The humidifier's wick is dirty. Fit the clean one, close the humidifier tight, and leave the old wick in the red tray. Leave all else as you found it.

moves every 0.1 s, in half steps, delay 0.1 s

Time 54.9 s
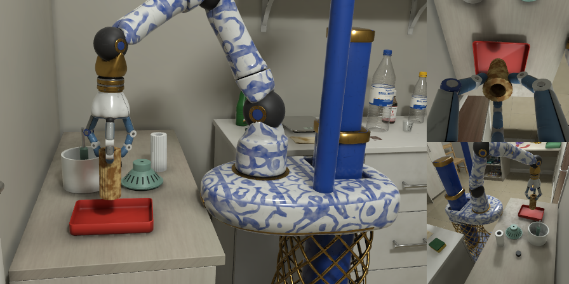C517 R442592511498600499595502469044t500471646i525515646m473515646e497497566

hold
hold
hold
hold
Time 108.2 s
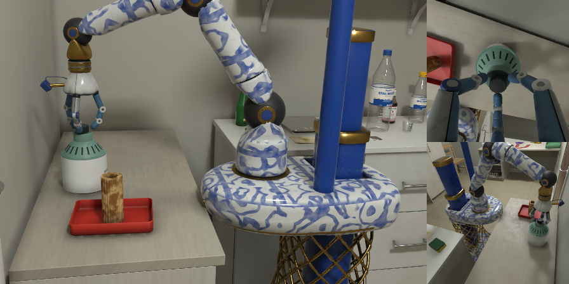C517 R411589564500600500493500600043t500471646i525515647m475514647e489501559

R500498500500396500500
R500498500500396500500
R500500500500394500500e502500524
R499500502500396500500
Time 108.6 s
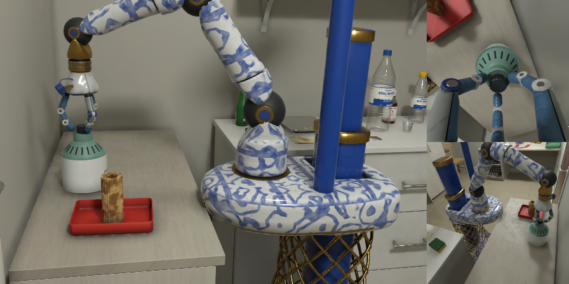C517 R411589564500600500419500559043t500471646i525515647m474514647e489501563

R499500502500396500500
R500498500500394500500
R503498499502396501500
R502500501502396501500
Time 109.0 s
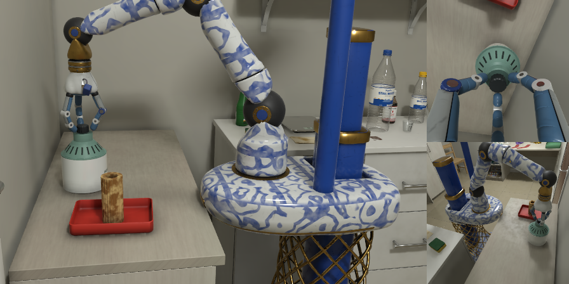C517 R411589564500600500400500496043t500471646i525515647m474514647e489501566

R500500500501396498500
R499500502501394498500
R500500500500394500500
R500500500500396500500
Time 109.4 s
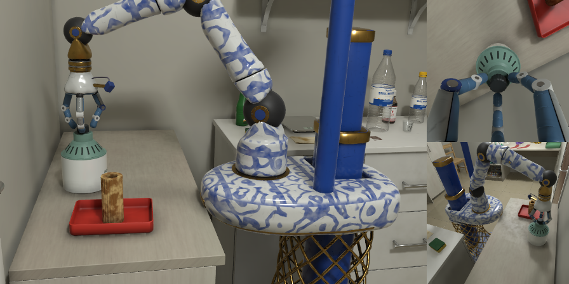C517 R411589565500600500431500428043t500471646i525515647m474514647e490502570

R500500500500396500500
R500500500500402500500
R500500500502436501500
R500500500502476501500
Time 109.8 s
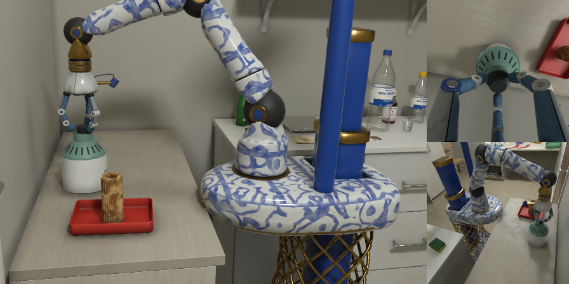C517 R411589565500600500498500400043t500471646i525515647m474514647e490503574

hold
hold
Rt500502501i497499500m504498500
Rt500504501i495498500m506497500
R500498500500502500500t500504500i496498500
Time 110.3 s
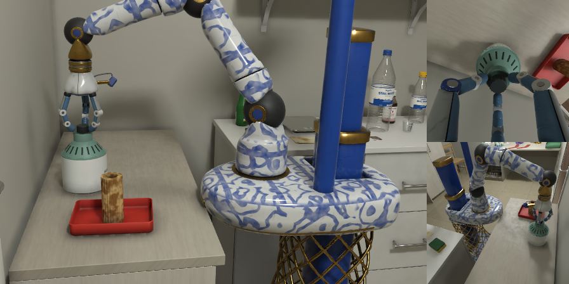C517 R411589565499600500509500400042t500471646i525514647m475514647e490503574

R500498500500504500500t500506500i496497500m506497500
R500500500500506500500t500506500i496497500m506497500
R500500500500508500500t500505500i496497500m501499499
R500500500500512500500t500501500i499500500m503498499
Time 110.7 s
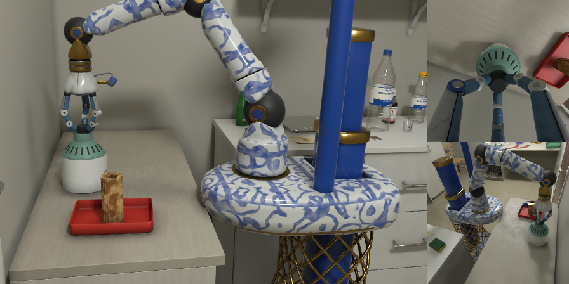C517 R411589565499600500506500400029t500478647i520511647m480511648e490503574

R500502500500520500500t500505498i493496497m510494496
R500504500498534499500t500509496i488494494m515491493
R502506501498562499500t500510496i487494494
R502506501500588500500t500510496i487494494m514491493
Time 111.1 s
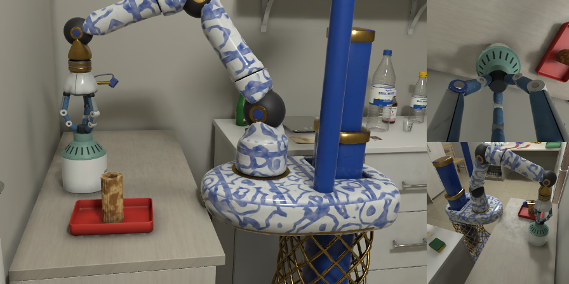C517 R411589565500600500491500400027t500479647i519510647m482511647e489503573

R502506501500604500500t500511495i486493493m516490492
R500504500498606499500t500512495i484491492m517489491
R500504500498606499500t500512494m518488490
R500506500500606500500
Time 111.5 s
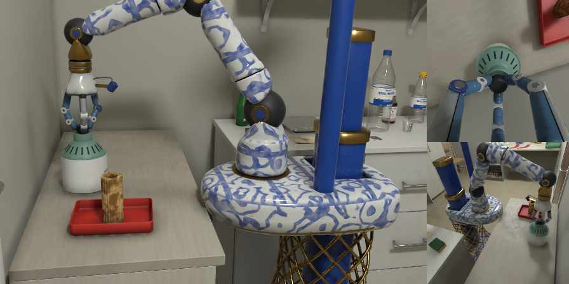C517 R411589565500600500430500429026t500480646i519511646m482511647e489502569

R500506500500606500500i483492492m518489491
R500504500498606499500
R500506500498608499500
R500506500500608500500
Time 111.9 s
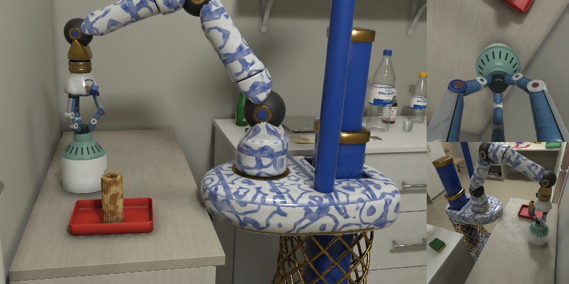C517 R411589565500600500400500497026t500480646i519510646m482511647e489501565

R500506500500606500500
R500506500500606500500
R500506500500608500500
R500504500500606500500
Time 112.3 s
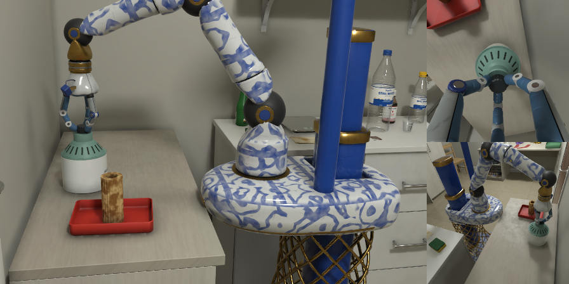C517 R411590565500600500427500568026t500479646i519510646m482511647e489501561

R500506500497606501500
R500506500497602501500
R500506500500584500500
R500506500501564498500
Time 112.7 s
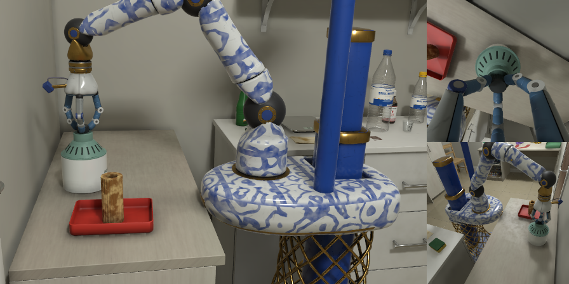C517 R411590564499600500494500600026t500479646i519510646m482511647e489501558

R500504500500554500500
R500504500500550500500
R500506500500550500500m516488491
R499506502500550500500
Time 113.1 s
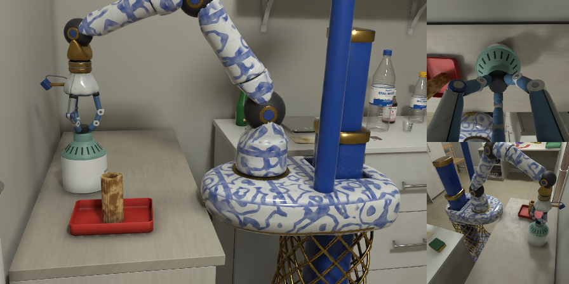C517 R411590564500600500540500592026t500479646i519509646m483511647e489502555

R500506500500552500500i482494491
R500506500500552500500
R499504502498552499500
R499506502498550499500i480497492m513485492
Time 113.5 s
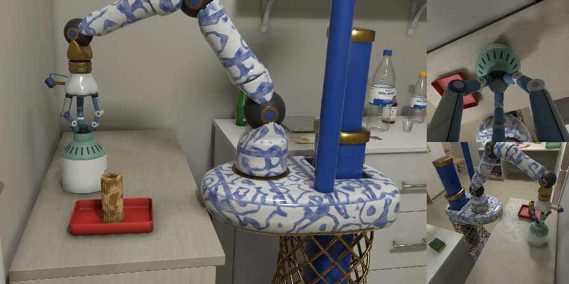C517 R411590564500600500566500575026t500479646i521508646m484513646e489502553

R499506502500538500500i479499492m513483492
R500504500500526500500
R500500500500498500500i478501492m512482492
hold
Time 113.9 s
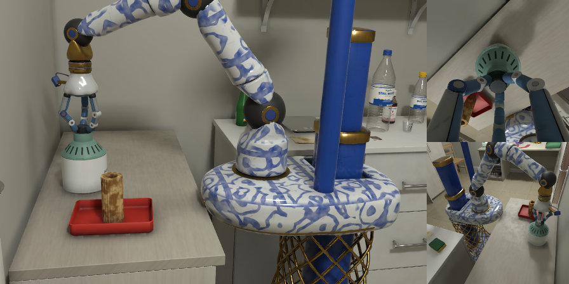C517 R411590564500600500584500554026t500479646i521506646m485513646e488502552

Ri477501491m511481491
hold
hold
R500502500500500500500t500511496i482498493m511484493
Rt500505499i492499498m505494498
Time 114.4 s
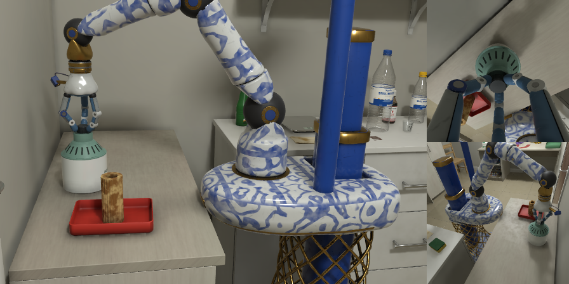C517 R411590564500600500581500558026t500479646i519509646m484512647e488502552

R500500500500500500500t500499500i501500500m500501500
Rm499500500
Rt500499499i501501499m498500499
Rt500498500i501501500m498500500
R500498500t500496500i503503500m496502500
R500492500t500490500i508506500m489504500
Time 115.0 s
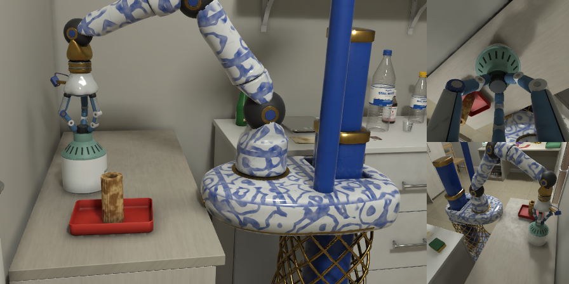C517 R411590564500600500581500559032t500476646i522510646m482514647e488502552

R500472500t500485500i512509500m485506499
R502452501501498503500t500483500i515510500m483507499
R506448501502490513500t500485500i513509501m486507500
R512452500503480523500t500491500
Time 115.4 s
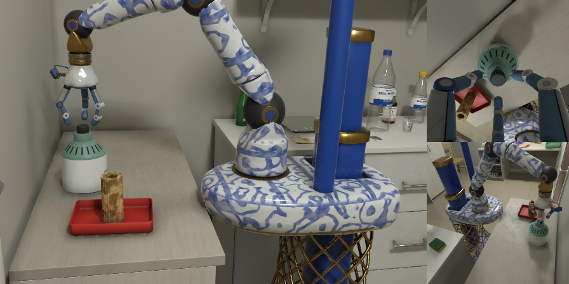C517 R411583565498600500580501560066t500458646i535520646m465521646e490501552

R517460499503476527500i504503500m495502500
R517466499504476528500
R517472499507476527500
R520474498510476527500
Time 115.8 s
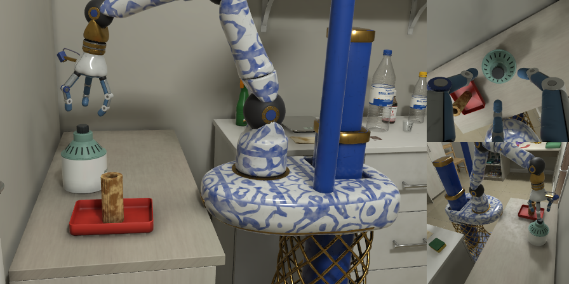C517 R414575564478598501567514573079t500452646i541524647m459524647e504494554

R519474500510476527500
R519474500510478527500
R519474500511478528500
R520474498511478528500
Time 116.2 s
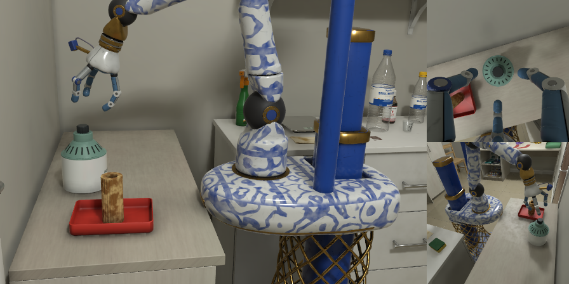C517 R417569564459591502550520584080t500452646i541524646m458524646e519489557

R522472499512478526500
R522472499514482524500
R519474500511486521500
R514478499508490514500
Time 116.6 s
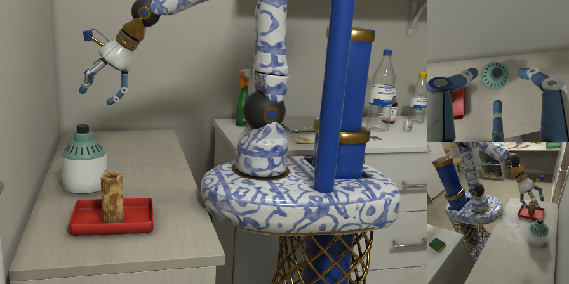C517 R421563564442582503533520592080t500452646i541524646m458524646e534488561

R507488500
hold
R498500499500500500500
hold
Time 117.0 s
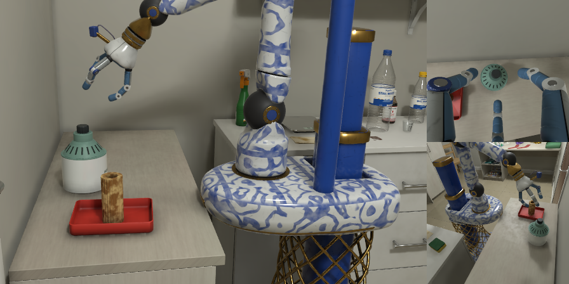C517 R423561564439579503529519594080t500452646i541524646m458524646e539488563

hold
hold
hold
hold
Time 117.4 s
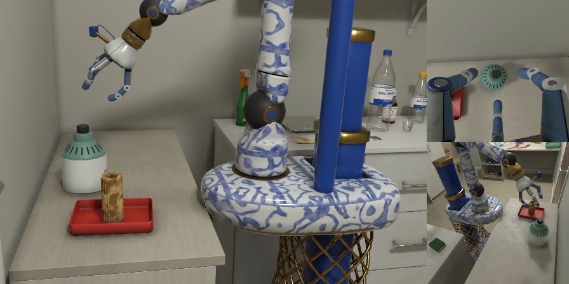C517 R422561564439579503529519594080t500452646i541524646m458524646e539488562

hold
hold
hold
hold
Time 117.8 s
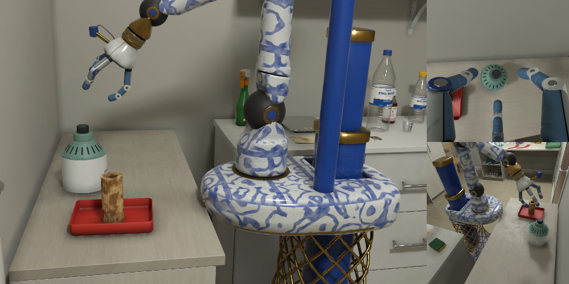C517 R422561564439579503529519594080t500452646i541524646m458524646e539488562

done
